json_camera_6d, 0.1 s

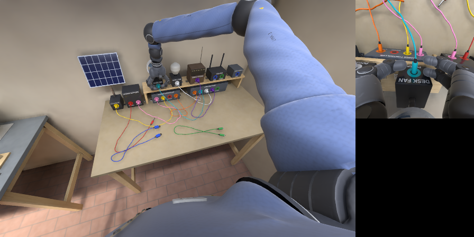R -142 -231 896, -6 59 81, -95 21 -22, 37, tips 0 -30 159, 15 28 160, -15 31 160. Base. Head -15 49. Camera 1546, 0 -65 -76
{"arm": {"position": [-0.142, -0.231, 0.896], "rotation": [0.298, 0.781, -0.549, -0.953, 0.208, -0.222], "gripper": 0.037, "thumb": [0.000, -0.030, 0.159], "index": [0.015, 0.028, 0.160], "middle": [-0.015, 0.031, 0.160]}, "base": [0.000, 0.000, 0.000], "head": [-0.260, 0.856]}

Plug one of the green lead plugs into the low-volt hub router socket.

{"arm": {"position": [-0.141, -0.235, 0.882], "rotation": [0.299, 0.780, -0.550, -0.953, 0.208, -0.222], "gripper": 0.034, "thumb": [0.000, -0.029, 0.159], "index": [0.015, 0.027, 0.161], "middle": [-0.015, 0.027, 0.161]}, "base": [0.000, 0.000, 0.000], "head": [-0.260, 0.856]}
